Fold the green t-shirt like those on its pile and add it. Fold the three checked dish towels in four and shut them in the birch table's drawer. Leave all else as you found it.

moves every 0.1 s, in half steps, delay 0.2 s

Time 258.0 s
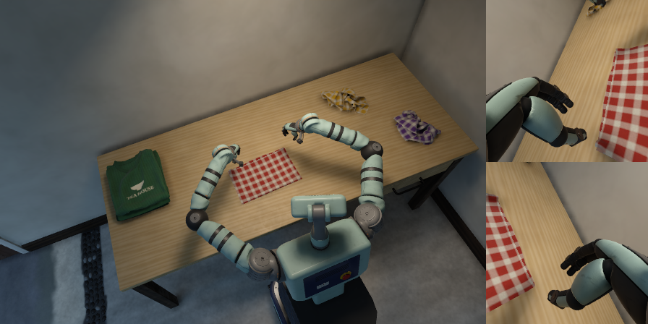C559 R532852485500600501422499563035t512516604i518563605m503563605e617827443 L467852459500600501475501403036t512485605i518436605m503436605e431822370

hold
L501498499499500501500
R503496497
R503498497
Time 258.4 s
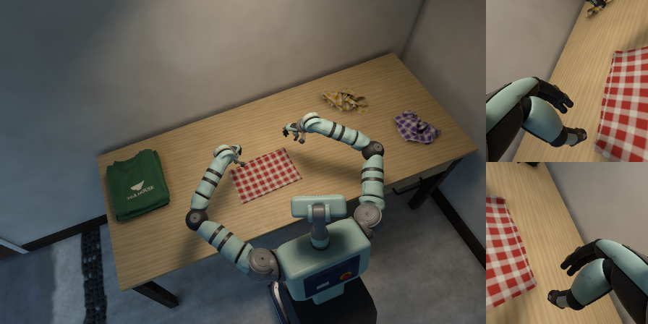C559 R532852485500600500422500562035t512516604i518563605m503563605e616827443 L467852459500600500475500403036t512485605i518436605m503436605e431822370

R503500497 L500496497
hold
hold
hold
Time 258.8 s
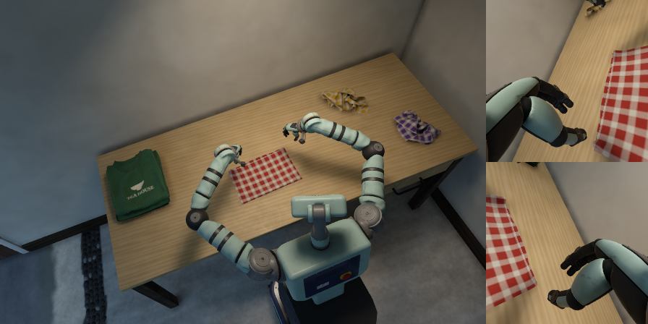C559 R532852485500600500422500562035t512516604i518563605m503563605e617828443 L467852459500600500475500403036t512485605i518436605m503436605e431822370

R501496499 B500498500
B501493500
B501486500
B501478500
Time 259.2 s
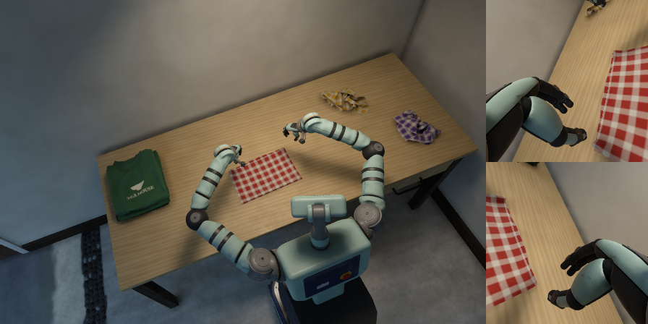C559 R533852485500600501422500562035t512516604i518563605m503563605e618828444 L467852459500600500475500403036t512485605i518436605m503436605e432822371

R508498500499500501500 B502470500
B503462500
B503456501
B502451501
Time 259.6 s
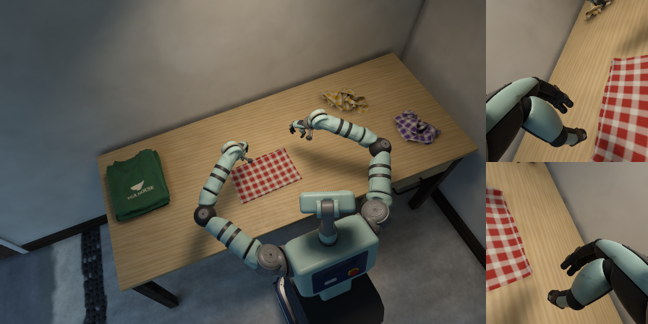C559 R544852491500600500422500562035t512516604i518563605m503563605e629828449 L479852465500600500475500403036t512485605i518436605m503436605e444822376

B503446500
B503441500
B504437500
B504433500
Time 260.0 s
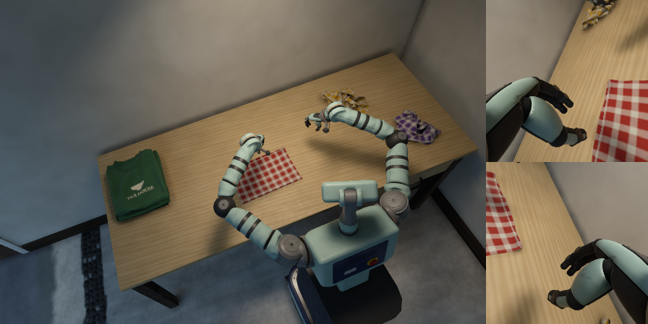C559 R565852500500600500422500562035t512516604i518563605m503563605e650827459 L500852474500600500475500403036t512485605i518436605m503436605e465822386

B504431500
B504430501
B504430501
B504430500
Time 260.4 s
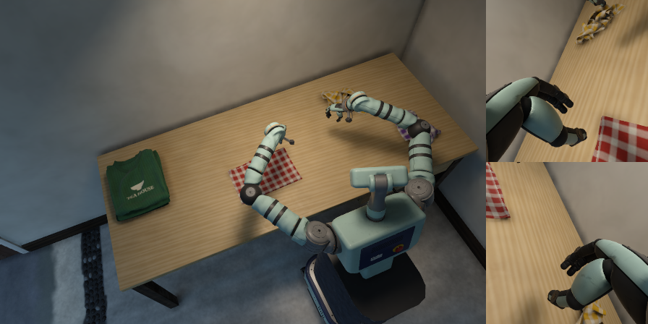C559 R593852513500600500421500562035t512516604i518563605m503563605e678828472 L528852487500600500475500403036t512485605i518436605m503436605e492822398

B504432500
B504434500
B504436500
B504440500
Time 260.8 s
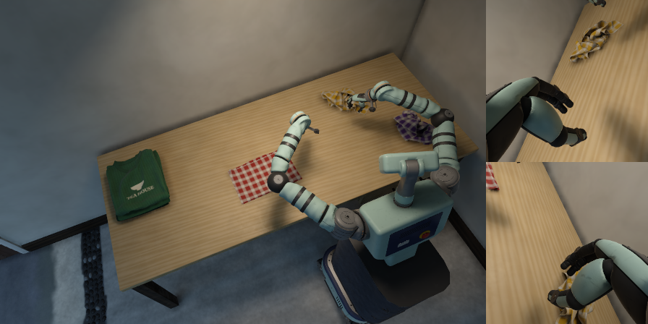C559 R620852526500600500421500562035t512516604i518563605m503563605e705828485 L555852500500600500476500403036t512485605i518436605m503436605e519822411

B503445501
B503450501
B502456500
B502462500
